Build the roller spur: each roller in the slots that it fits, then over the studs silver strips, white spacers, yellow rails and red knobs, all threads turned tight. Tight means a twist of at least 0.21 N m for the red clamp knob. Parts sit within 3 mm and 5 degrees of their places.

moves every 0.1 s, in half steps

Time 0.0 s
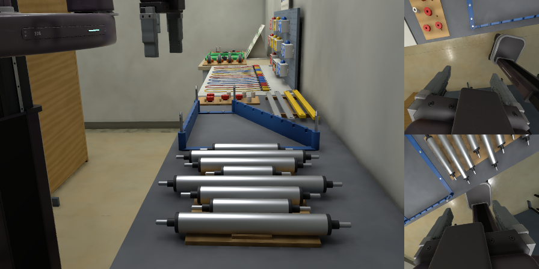C516 R479516463501600500460501409094e435407449 L466509603500600500459500409094e444402559

R499498498 L499498498
B501503502
B505512507
B510524514
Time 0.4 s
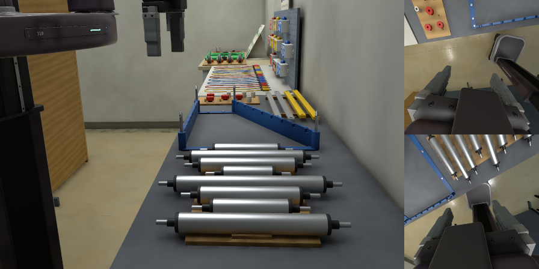C516 R481516465501600501461501408094e437407451 L466508606501600501460501408094e445402561

R505502505 B514536520
B517546525
B520553530
B521556532
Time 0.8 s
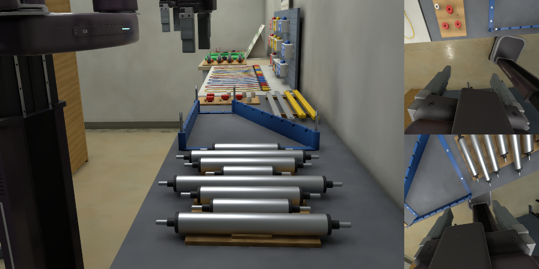C516 R498516489501600500468500405094e453407469 L472509628500600500468500405094e454402579

B521557533
B521556532
B520551529
B517544525
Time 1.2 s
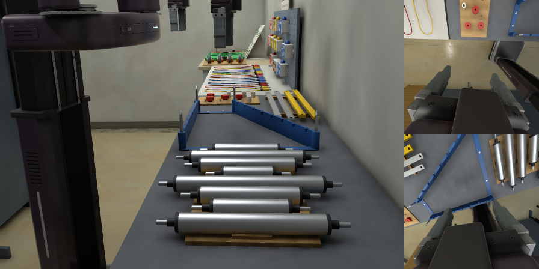C516 R515516517501600500477500403094e472407492 L476509652500600500476500403094e462402602

B513535520
B509524513
B504511506
hold
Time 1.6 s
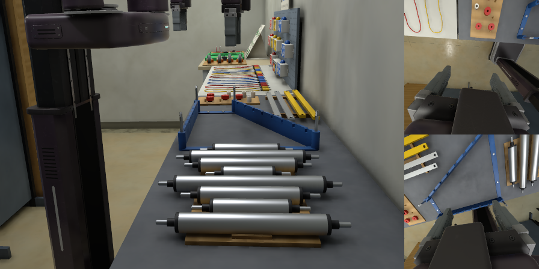C516 R520516527501600500480500402094e479406504 L476509662500600500480500402094e465401613

hold
hold
hold
hold
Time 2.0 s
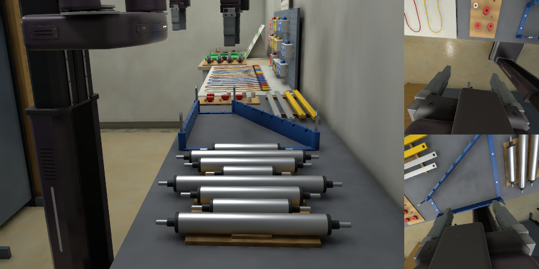C516 R519516526501600500480500402094e479407504 L476509661500600500479500402094e465402613

hold
hold
hold
R499500498 L499500498
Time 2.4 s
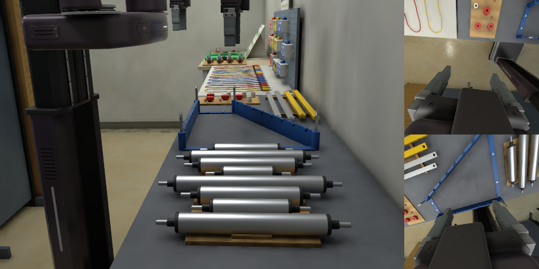C516 R519516526501600500480500402094e479407504 L476509661500600500479500402094e465402613

R500510500e501512502 L500510500e501512502
R500524500e500526502 L500524500e500526502
R498536500e500538500 L499536498e500538500
R499546498e503544503 L499546498e501546504
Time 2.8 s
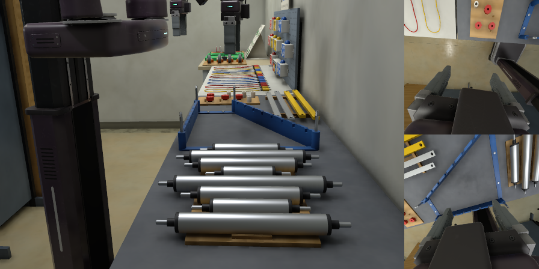C516 R519523527501600500480500402094e480411504 L476515661500600500479500402094e465407614

R499550498e505548503 L499548498e502548507
R499546498e501546502 L499544498e501544504
R499542498e500544500 L499542498e501544502
R500540498e500542500 L499540498e500544502
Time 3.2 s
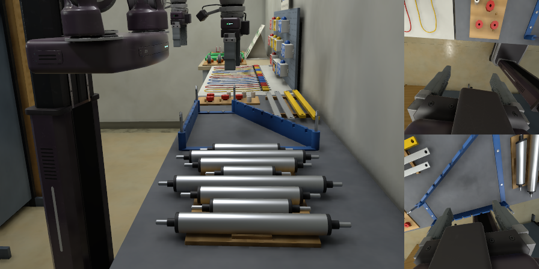C516 R519533526501600500480500402094e480421504 L476526661500600500479500402094e465416614

R499538498e500542500 L499538498e500542500
R499540498e500542500 L499538498e500542500
R499540498e500542502 L499540498e500544502
R500540498e500542502 L499540498e500542502
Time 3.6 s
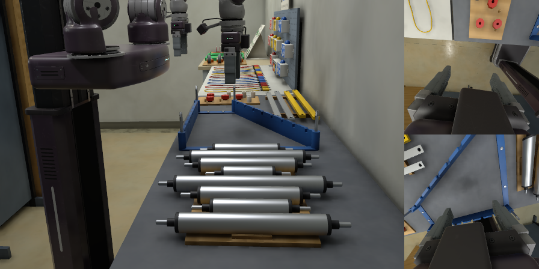C516 R519542526501600500480500402094e480430504 L476534661500600500479500402094e465425614

R500538500e500542502 L500538500e500542502
R498534500e496538499 L500532500e499540498
R499522498e494528499 L499520498e500530494
hold
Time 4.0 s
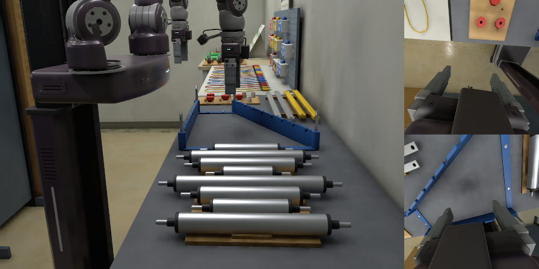C516 R520548526501600500480501402094e480438504 L476541661500600500479500402094e465433613

hold
hold
hold
hold
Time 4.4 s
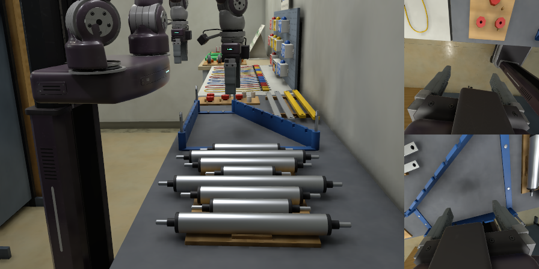C516 R520548526501600500480500402094e480438504 L476540661500600500479500402094e465433613

R499502481500498500460
R500504461500498500460
R501508440500496500460
R503512422500496500486
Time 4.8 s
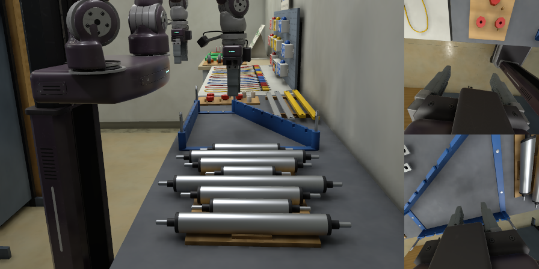C516 R520549519501600500482501402043e480438500 L476540661500600500479500402094e465433613

R503514406500494500500
R504514396500494500500
R505516390498492500500
R503516389498492500500
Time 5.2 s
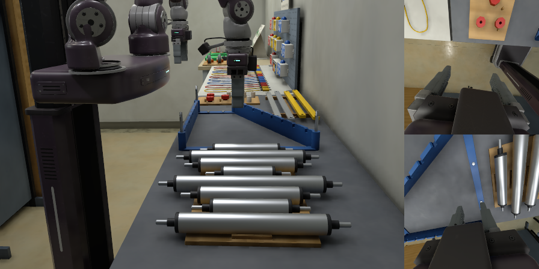C516 R521553495501600501488501401040e483438489 L476540661500600500479500402094e465434613

R504516394498494500500
R504516402498494500500
R502514418
R501512438498496500500
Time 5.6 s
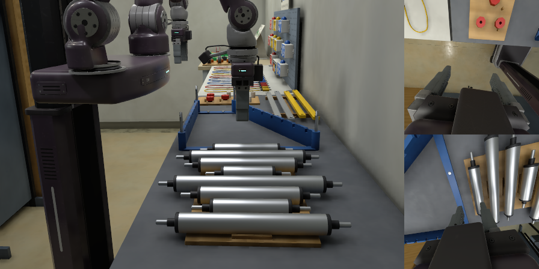C516 R522556476501600501491501400040e485439478 L476540661500600500479500402094e465434613

R500512461
R499510479
R500506492
R499504496498500500500
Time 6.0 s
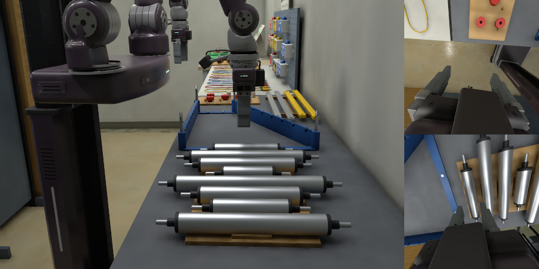C516 R522558472501600500492500400040e487441475 L476541661500600500479500402094e465434614

hold
hold
hold
hold
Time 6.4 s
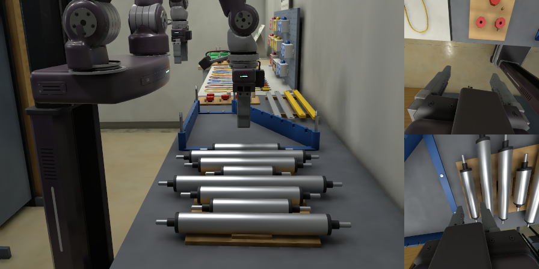C516 R522558472501600500492500400040e487441475 L476541661500600500479500402094e465434613

hold
R499498498
hold
hold
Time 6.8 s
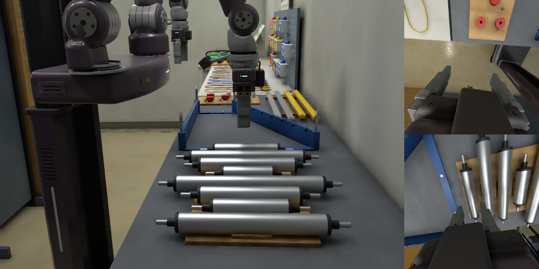C516 R522558472501600500492500400040e487441475 L476541661500600500479500402094e465434613

hold
R500512498
R502528499
R504544499
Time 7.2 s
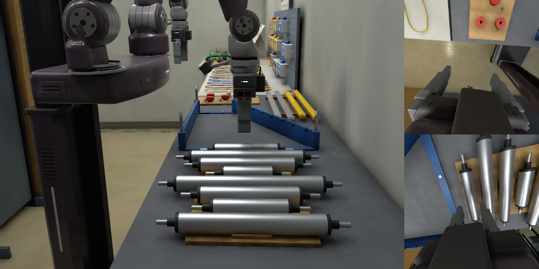C516 R522561472501600500492500400040e489443475 L476541661500600500479500402094e465434613

R504554499
R502554499
R500546498
R500532498
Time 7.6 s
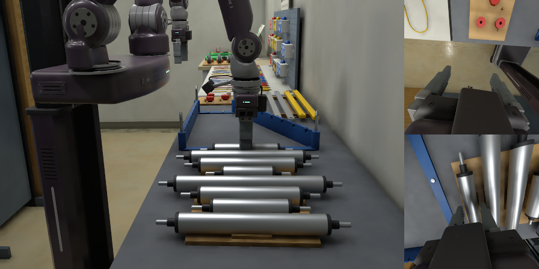C516 R523573472500600500492500400040e496451474 L476541661500600500479500402094e465434613

R499520498
R499510498
R499504498
hold
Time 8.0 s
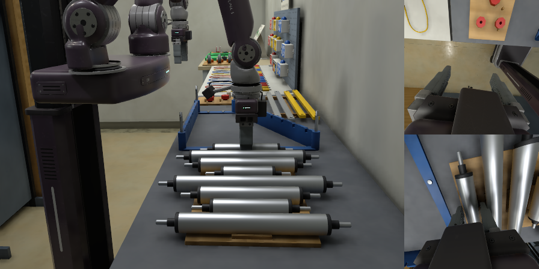C516 R523576472501600500492500400040e497454474 L476541661500600500479500402094e465434614

hold
hold
R498498500500500500460
hold
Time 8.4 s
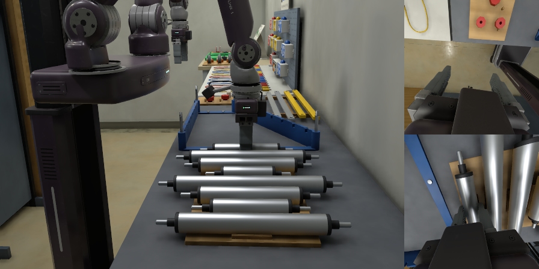C516 R523576472501600500492500400031e497454474 L476541661500600500479500402094e465434614

hold
hold
R498490500
R498474500
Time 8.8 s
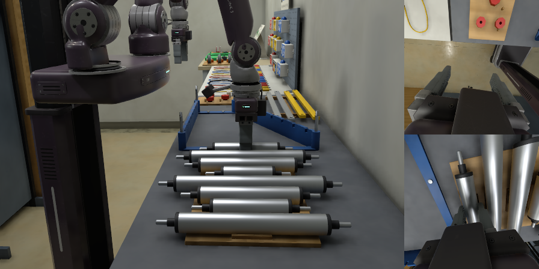C516 R523575472501600500492500400031e497453474 L476541661500600500479500402094e465434613

R499460512
R495454536
R490456562
R489462584
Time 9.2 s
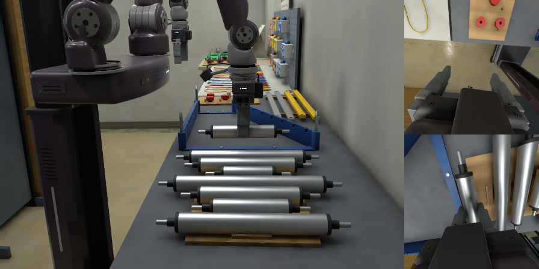C516 R522565482501600499492499400031e492446480 L476540661500600500479500402094e465434613

R490470596
R488476602
R486480602
R486482602
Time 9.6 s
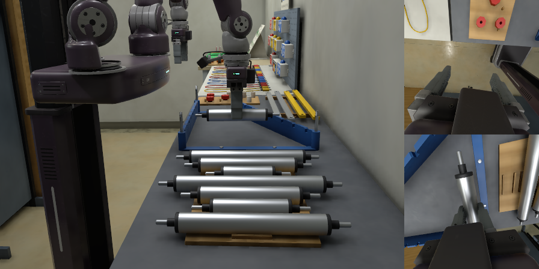C516 R520561504501600499492499400031e487443493 L476541661500600500479500402094e465434613

R488484604
R487490606
R487494606
R488500604
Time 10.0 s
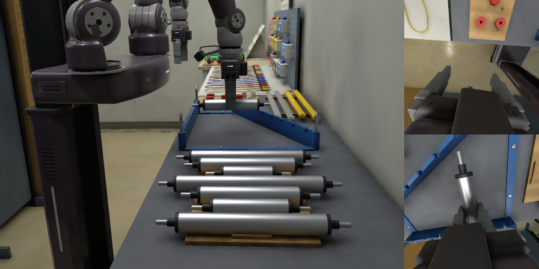C516 R518559524501600499492499400031e484444506 L476541661500600500479500402094e465434613

R488502604
R488506604
R486508602
R488508596
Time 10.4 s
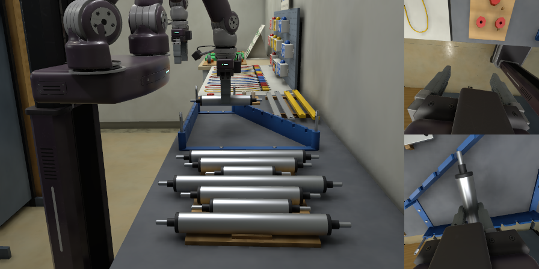C516 R515560549500600499492499400031e482449518 L476541661500600500479500402094e465433613

R490508580
R492508562
R495508542
R496508524
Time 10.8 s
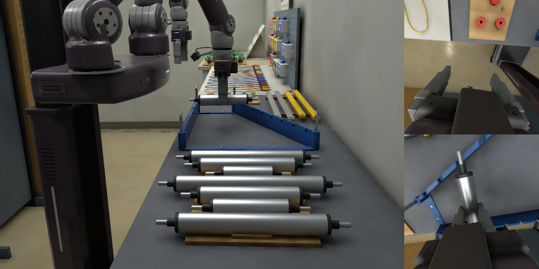C516 R514562560500600500492500400031e481454526 L476541661500600500479500402094e465433613

R498506510
R500504502
hold
hold
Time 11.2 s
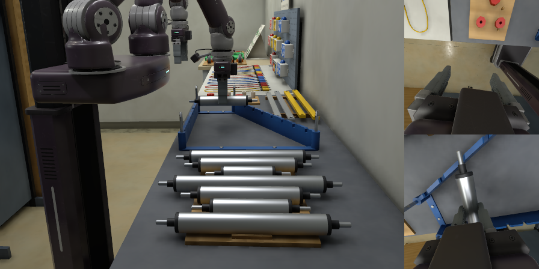C516 R514563562500600500492500400031e481455527 L476541661500600500479500402094e465433613

hold
R498510500
R498524500
R500530498
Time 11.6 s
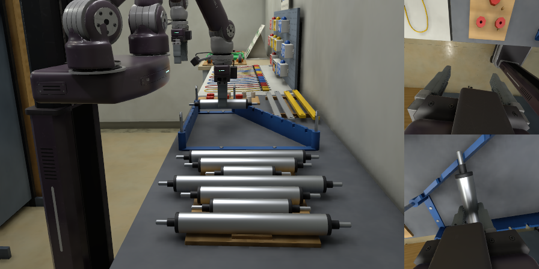C516 R514567562500600500492500400031e482457528 L476541661500600500479500402094e465433613

R500528498
R499520498
R499512498
R498504500
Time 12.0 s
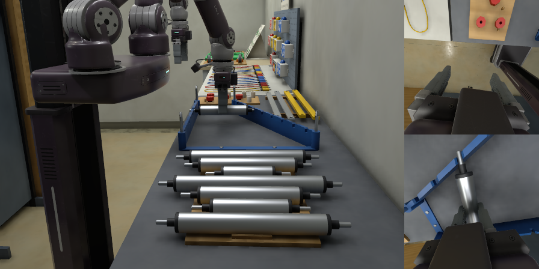C516 R514571562500600500492500400031e483461529 L476541661500600500479500402094e465433613

hold
R499500498
hold
hold
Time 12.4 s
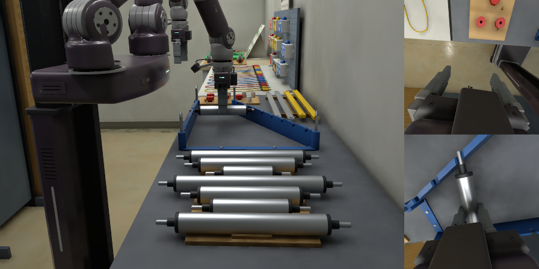C516 R514571562500600501492501400031e483461529 L476541661500600500479500402094e465433613

R499498498
hold
hold
R500498500
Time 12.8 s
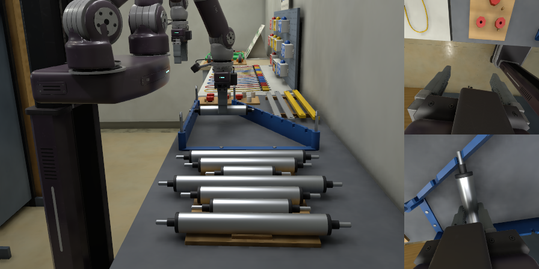C516 R514571562500600500492500400031e483461529 L476541661500600500479500402094e465433613

R500498500500500500510
R500498500500500500509
R499498498
hold
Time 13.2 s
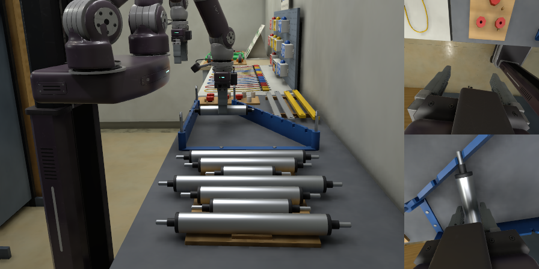C516 R514571562500600500492500400040e483461529 L476541661500600500479500402094e465433613

R499494498
R500480498
R501464490
R499450471
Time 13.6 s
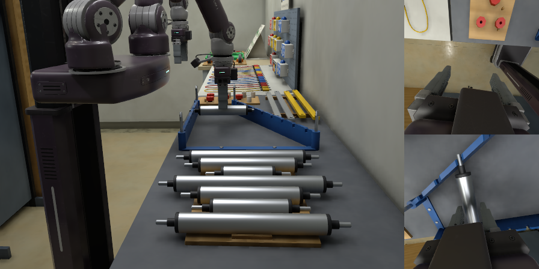C516 R514566561500600500492501400040e482458528 L476541661500600500479500402094e465433613

R495444447
R495450422
R495462406500500500500
R493472397
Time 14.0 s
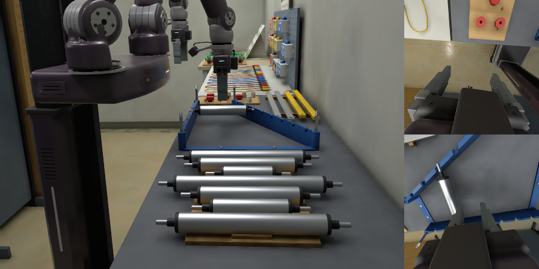C516 R513557544501600501492502400040e480446517 L476540661500600500479500402094e465433613

R492478393
R493486391
R495492389
R495496389
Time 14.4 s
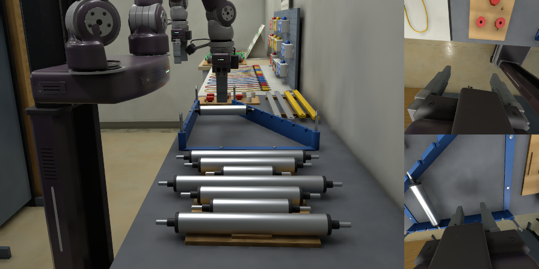C516 R512554521501600502492502400040e478439504 L476541661500600500479500402094e465434613

R493500391
R493504391
R493504391
R493504391
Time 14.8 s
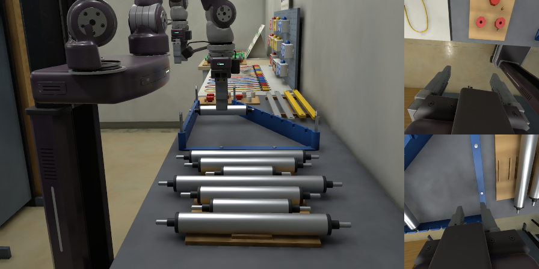C516 R510555498501600501492501400040e478436491 L476541661500600500479500402094e465434613

R493504389
R495504389
R494504393
R493506399
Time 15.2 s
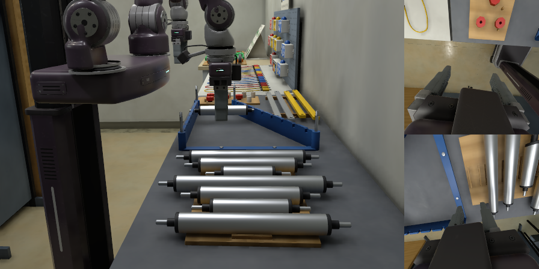C516 R509556475501600501492501400040e478436478 L476540661500600500479500402094e465434613

R494506410
R496506427
R497508448
R498508468
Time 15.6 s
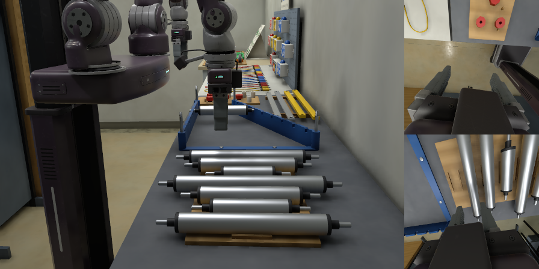C516 R509557461501600501492501400040e479437469 L476540661500600500479500402094e465434614

R498508483
hold
R499502496
hold
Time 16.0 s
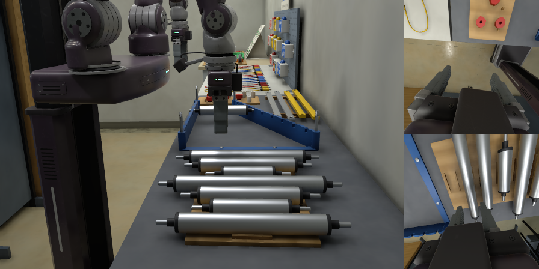C516 R508558460501600500492500400040e479438468 L476541661500600500479500402094e465434614

hold
R513510499
R528522497
R543536494
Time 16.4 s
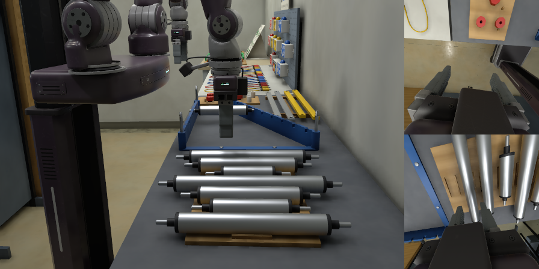C516 R513561460501600500492500400040e483441468 L476541661500600500479500402094e465434614

R553546495
R549554496
R538552495
R521542497
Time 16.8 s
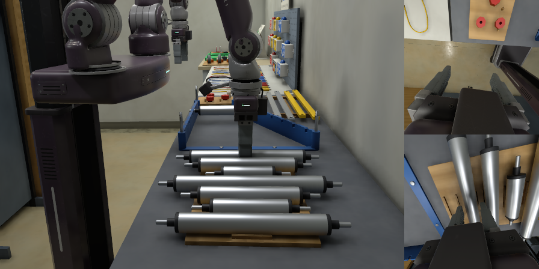C516 R522571459500600500492500400040e493451466 L476541661500600500479500402094e465434613

R507528498
R499516498
R498506500
hold
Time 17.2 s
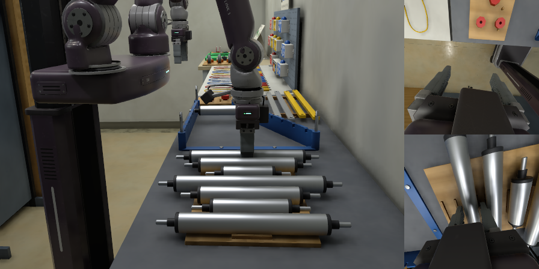C516 R523576459501600500492500400040e496455466 L476541661500600500479500402094e465434614

hold
hold
R499500498500500500460
hold
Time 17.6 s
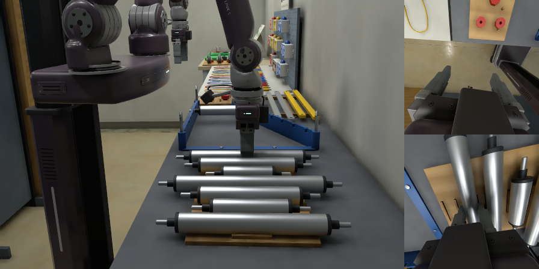C516 R523576459501600500492500400031e496455466 L476541661500600500479500402094e465434614

hold
hold
R498490500
R498476500
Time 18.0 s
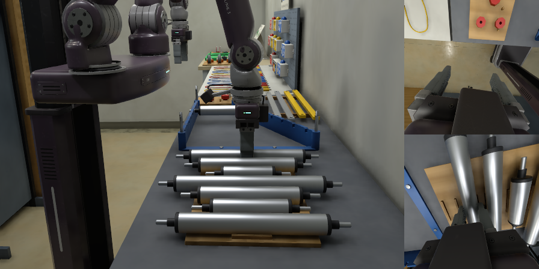C516 R523575459501600500492500400031e495454466 L476541661500600500479500402094e465434614

R499456506
R499440520
R500428539
R498424555
